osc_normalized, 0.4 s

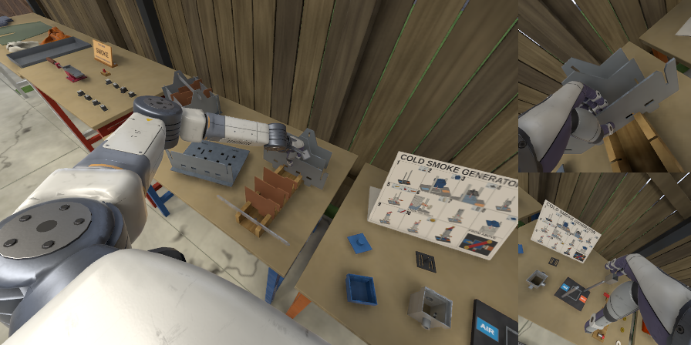R 363 -468 508, 0 0 -100, 100 0 0, 96, tips 15 -12 123, 21 106 124, 4 106 125, -13 107 122, -28 104 102. L 666 239 106, 6 -1 -100, -99 13 -6, 16, tips 15 -31 124, 21 -63 125, 4 -62 125, -13 -63 121, -27 -64 109. Head 33 50. Camera 115 42 716, 54 35 -77, 54 -84 0

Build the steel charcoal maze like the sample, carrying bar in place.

[0.000, 0.000, 0.000, 0.000, 0.000, 0.000, -1.00, 0.000, 0.000, 0.000, 0.000, 0.000, 0.000, 0.000, 0.000, 0.000, 0.000, 0.000, 0.000, 0.000, 0.000, 0.000, -0.003, -0.004, -0.002, 0.000, 0.000, 0.000, 0.97, 0.001, -0.022, 0.000, 0.000, 0.031, 0.001, 0.000, 0.030, 0.000, 0.000, 0.030, 0.000, -0.001, 0.031, 0.000, 0.000, 0.000]
